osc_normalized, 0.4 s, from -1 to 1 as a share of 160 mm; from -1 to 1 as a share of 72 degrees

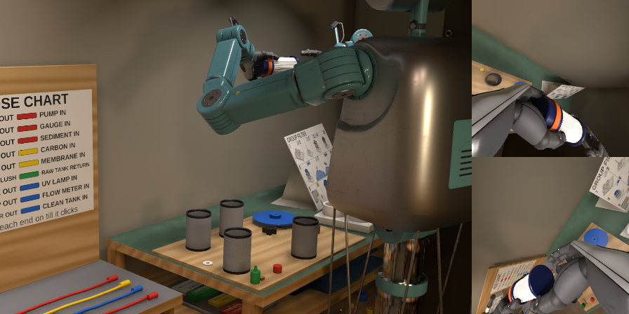R 529 -75 548, 0 100 0, 57 0 -82, 76, tips 15 1 124, 24 93 126, 7 93 125. L 528 32 547, 0 -100 0, -57 0 82, 46, tips 15 -17 124, 24 -78 125, 7 -78 125. Base. Camera -934 1183 658, 80 -56 -21, -57 -82 3

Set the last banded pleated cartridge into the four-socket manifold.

[-0.003, 0.204, -0.011, -0.005, -0.004, 0.007, -0.59, 0.000, 0.000, 0.000, 0.000, 0.000, 0.000, 0.000, 0.000, 0.000, 0.000, 0.000, 0.000, 0.000, 0.000, 0.000, 0.35, 0.000, 0.000, 0.000, 0.000, 0.000, 0.000, 0.000, 0.000, 0.000, 0.000, 0.000, 0.000]
